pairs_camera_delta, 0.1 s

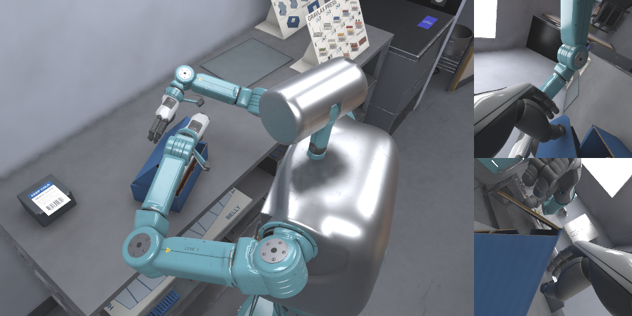R -263 -68 1280, -44 84 33, -14 30 -94, 24, tips 15 27 125, 21 66 125, 5 67 125. L -121 -85 1236, -13 11 99, -41 90 -15, 23, tips 16 -28 125, 21 -66 125, 4 -66 125. Base. Camera 1040, 2 -68 -73

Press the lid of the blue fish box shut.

R: position x=+0 y=+0 z=+1 rotation rx=+0.0 ry=-0.2 rz=+0.2 grip=-1 thumb thumb_x=+0 thumb_y=+1 thumb_z=+0 index index_x=+0 index_y=+0 index_z=-1 middle middle_x=+0 middle_y=+0 middle_z=+0 | L: position x=+0 y=+0 z=+1 grip=+4 thumb thumb_x=-1 thumb_y=+4 thumb_z=+0 index index_x=+0 index_y=+1 index_z=+0 middle middle_x=+0 middle_y=+0 middle_z=+0 | base forward=+0 left=+0 turn_left=+0.0
